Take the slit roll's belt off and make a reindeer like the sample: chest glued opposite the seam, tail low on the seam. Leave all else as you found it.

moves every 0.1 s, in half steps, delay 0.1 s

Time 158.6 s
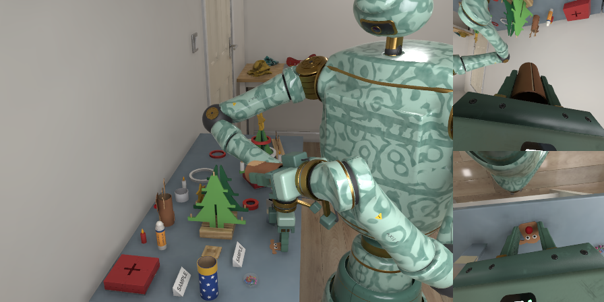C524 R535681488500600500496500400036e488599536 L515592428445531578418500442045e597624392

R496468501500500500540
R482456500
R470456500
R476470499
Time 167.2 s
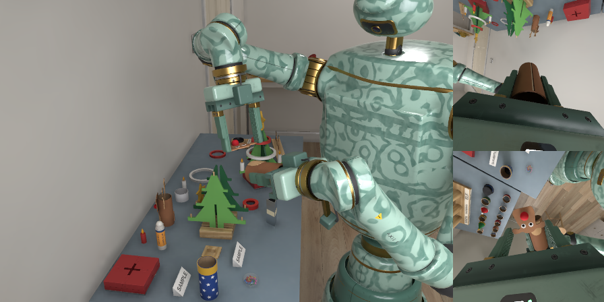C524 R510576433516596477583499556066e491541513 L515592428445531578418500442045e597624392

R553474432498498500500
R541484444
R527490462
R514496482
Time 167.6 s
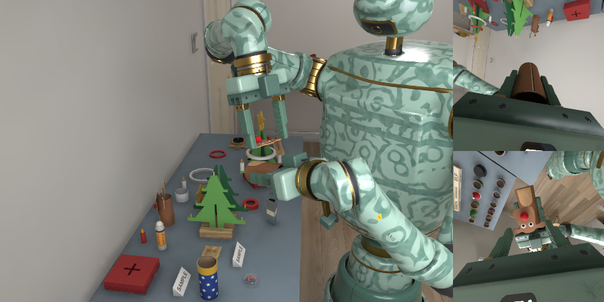C524 R519571420517596477582500558066e498538501 L515592428445531578418500442045e597624392

hold
hold
hold
hold
R508524501
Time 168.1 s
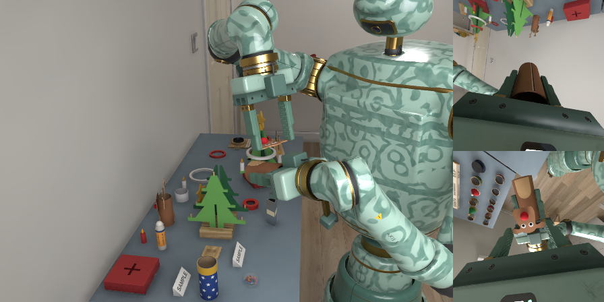C524 R520571419517596476582500558066e498538500 L515592428445531578418500442045e597624392

R516546498
R514546496
R509530495
R506518497
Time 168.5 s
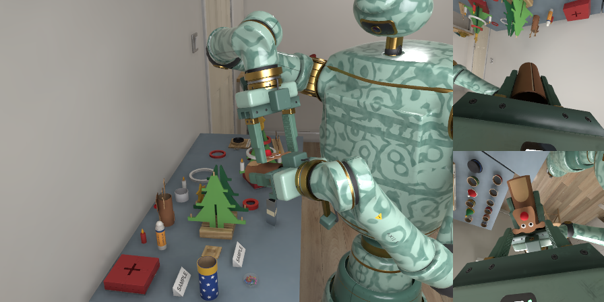C524 R522578418517596476582500557066e497541500 L514592428445531578418500442045e597624392

R504514497
R502508500
hold
hold
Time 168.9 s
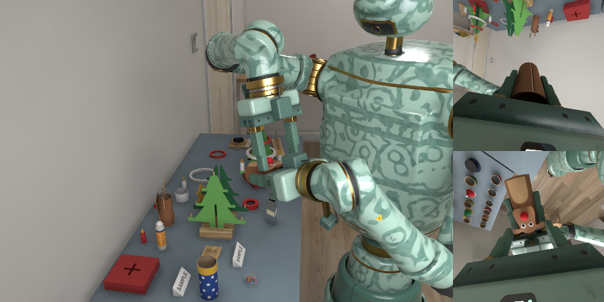C524 R523581418517596476582500557066e496543499 L515592428445531578418500442045e597624392

hold
hold
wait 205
R502504500500498500500
hold
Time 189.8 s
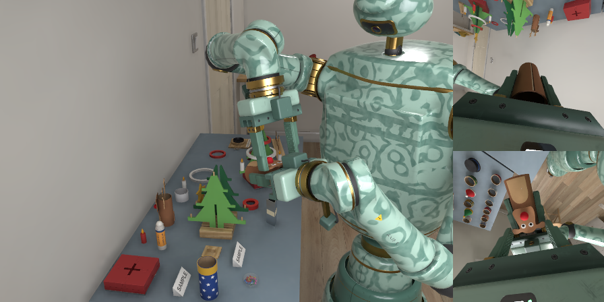C524 R523581418517596476582500558066e496543499 L515592428445531578418500442045e597624392

hold
hold
hold
hold
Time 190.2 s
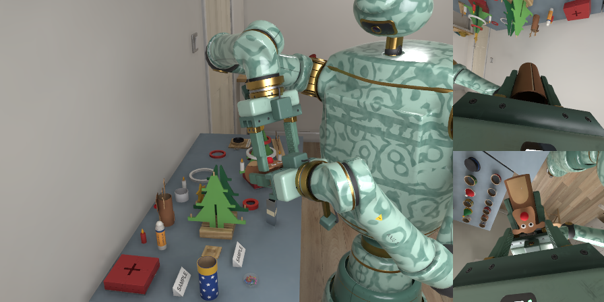C524 R523581418517596476581500558066e496543499 L515592428445531578418500442045e597624392

hold
hold
hold
hold
hold
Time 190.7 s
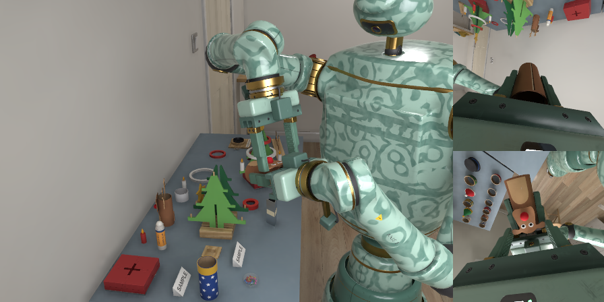C524 R523581418517596476581500558066e496543499 L515592428445531578418500442045e597624392

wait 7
R502502500500500500519
hold
hold
R500498500
hold
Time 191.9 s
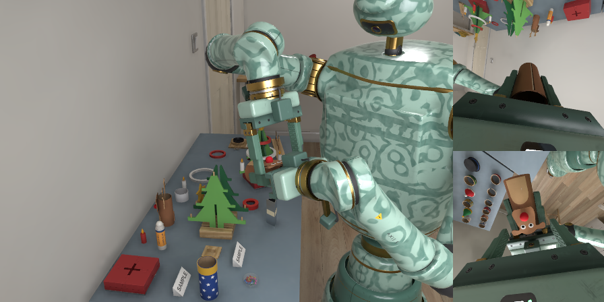C524 R523581417517596476581500558085e496543499 L515592428445531578418500442045e597624392

hold
hold
R499482504
R495466509
R490446516
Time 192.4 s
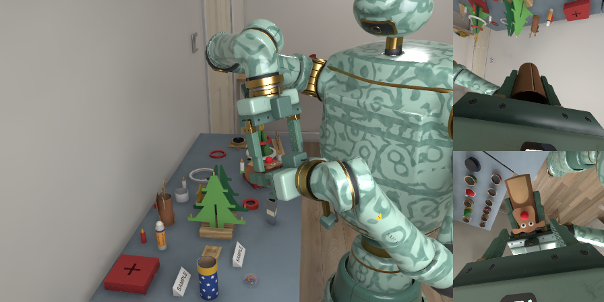C524 R523578418517596476581500558085e496541500 L514592428445531578418500442045e597624392

R488438518
R494454513
R499484504
R500498500
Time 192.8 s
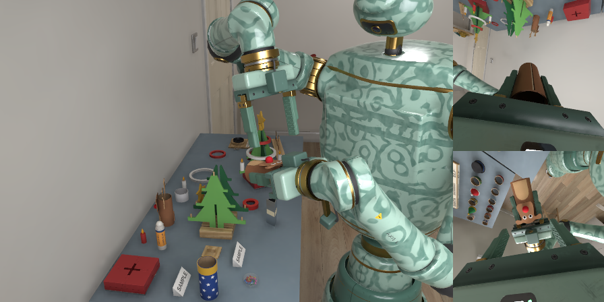C524 R521569421517596476581500558085e497537502 L515592428445531578418500442045e597624392

hold
hold
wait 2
B500499499
hold
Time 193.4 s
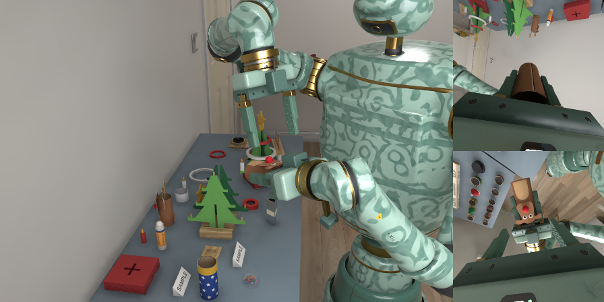C524 R521569420517596476581500558085e497537502 L515592428445531578418500442045e597624392

B499498498
B498498497
B498498497
B499498497
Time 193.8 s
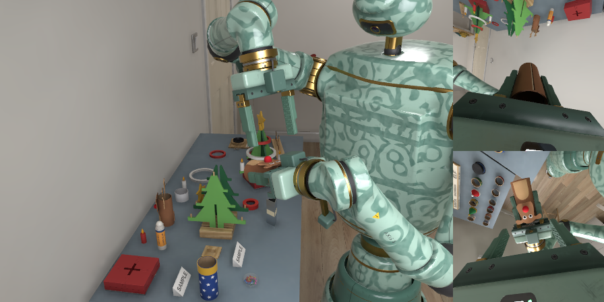C524 R520569422517596476582500558085e497537503 L514592429446531578418500443045e596624393

B499497496
B498497496
B498497495
B498496495
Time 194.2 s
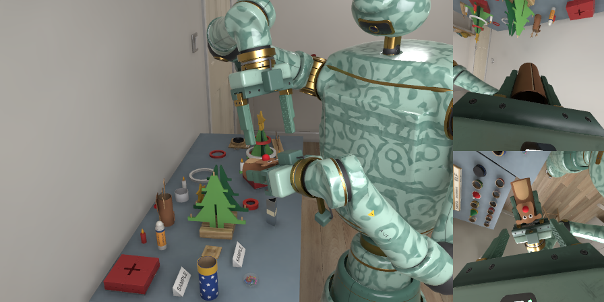C524 R519569424517596476582500557085e498537506 L513592432447531579417500444045e595624395

B498496495
B497496495
B497496494
B497495494
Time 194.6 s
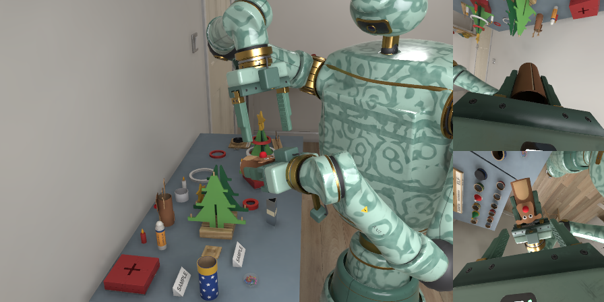C524 R518569428516596476583500555085e498537510 L512592435448531579416500445045e593624397

B498495494
B498495494
B497495493
B497495493
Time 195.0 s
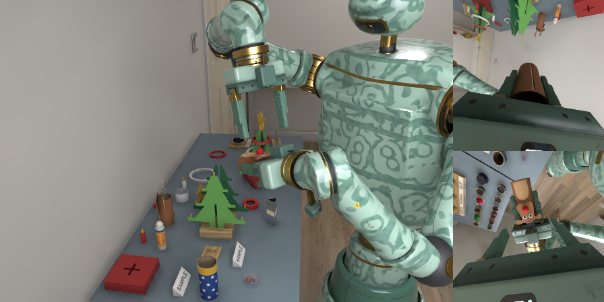C524 R517569431516596476584500554085e497537513 L511592439449531580416500446045e591624399

B497495494
B497496494
B497496494
B497495493
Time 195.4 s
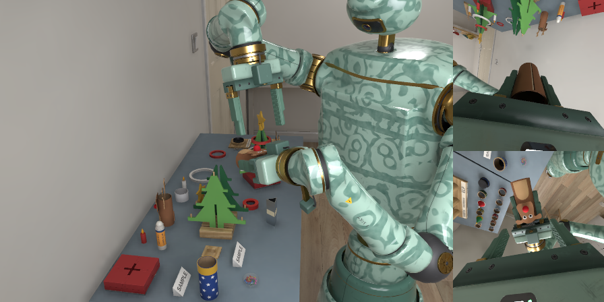C524 R515569436515596475585500552085e498537519 L509592444451531581415500448045e589624402

B497495494
B498496494
B498496494
B498496495
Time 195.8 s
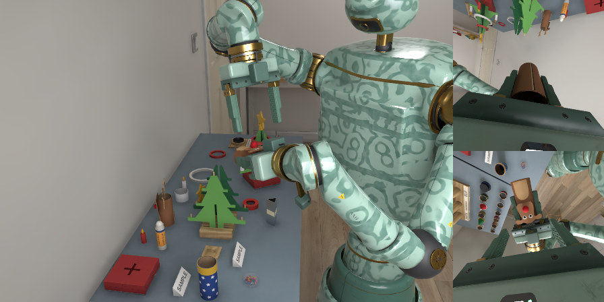C524 R514569440515596475586500551085e498537523 L508592448452531582414500450045e587624405

B498496495
B498496495
B498496495
B498497496
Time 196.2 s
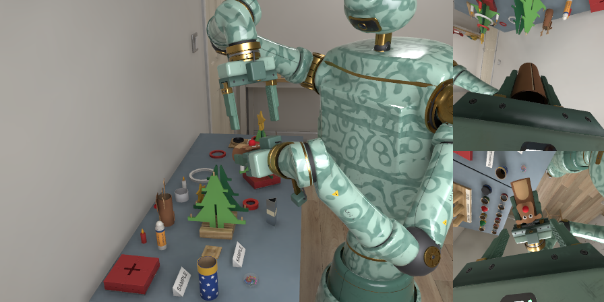C524 R513569443514596475587500550085e498537526 L508592451453531583413500451045e586624407

B498498497
B498498497
hold
B499498498
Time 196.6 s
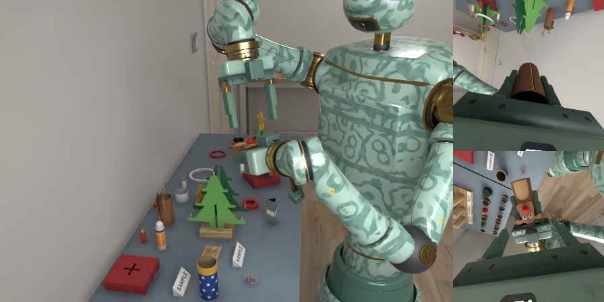C524 R513569445514596475587500549085e499537528 L507592453454531583412500452045e585624408

B500498498
hold
hold
hold
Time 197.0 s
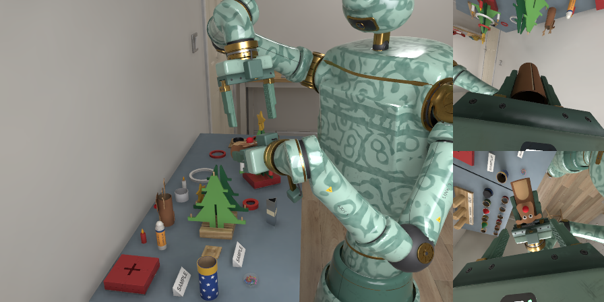C524 R512569446514596474588500548085e498537529 L507592454455531583412500452045e584624409

B499500499
hold
B499499498
B499498498
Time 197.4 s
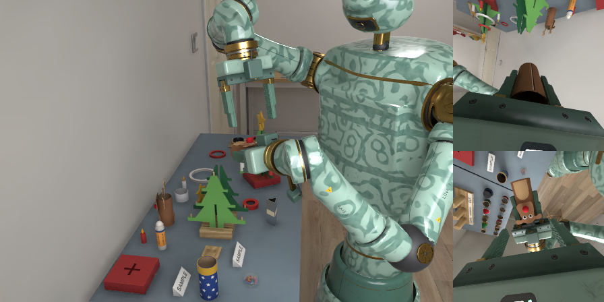C524 R512569446514596475588500548085e499537530 L507592454455531584412500452045e584624409

B499498498
B499498497
B499497497
B498497496
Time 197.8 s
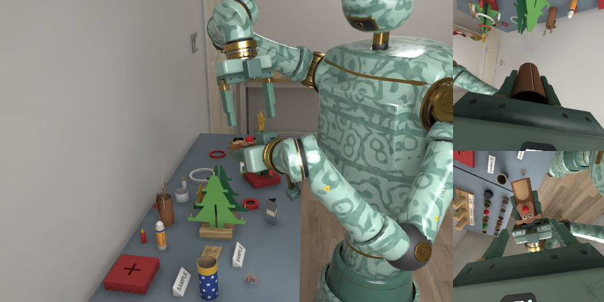C524 R512569448514596474588500547085e499537531 L506592456455531584412500453045e584624410

B498497496
B498497495
B498496495
B498496495
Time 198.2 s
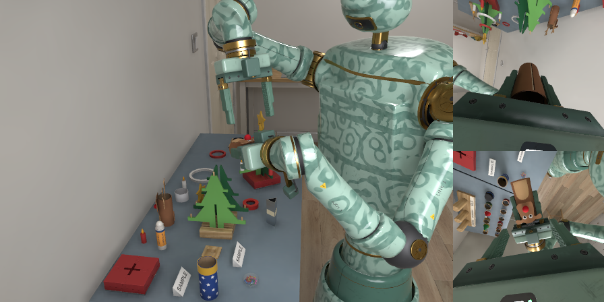C524 R511569451513596474589500546085e499537535 L506592459456531585411500454045e582624412

B498496495
B497496494
B497495494
B497495494
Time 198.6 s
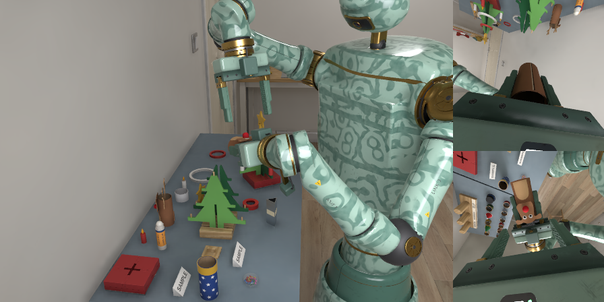C524 R510569454513596474589500545085e500537538 L505592462458531585410500455045e581624414

B497495494
B497495493
B498495493
B498495494
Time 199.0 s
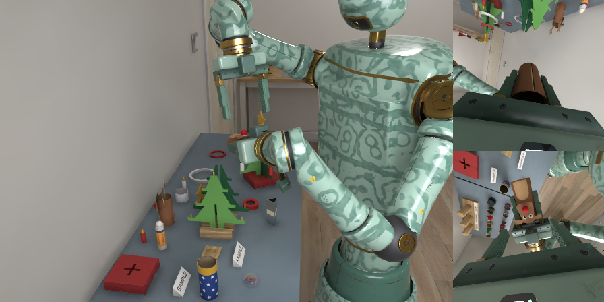C524 R509569459512596474590500543085e500537543 L504592467459531586410500457045e579624418

B497496494
B497496494
B497495493
B497495494
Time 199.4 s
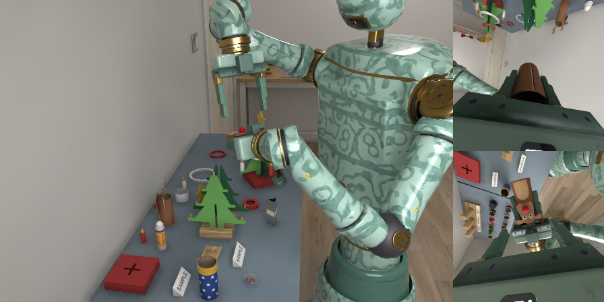C524 R508569463512596474591500541085e501537548 L504592471461531587409500459045e577624421

B497495494
B498496494
B498496494
B498496495
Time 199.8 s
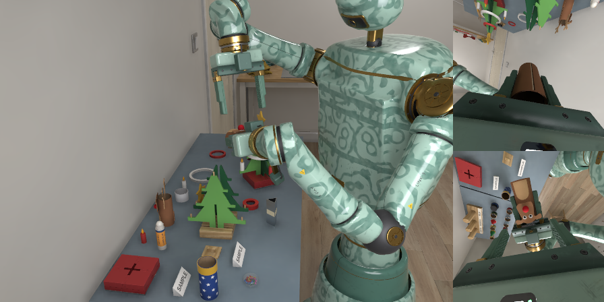C524 R508569467511596473592500540085e502537552 L503592475463531587408500461045e576624423

B498496496
B498497496
B498497496
B498497496
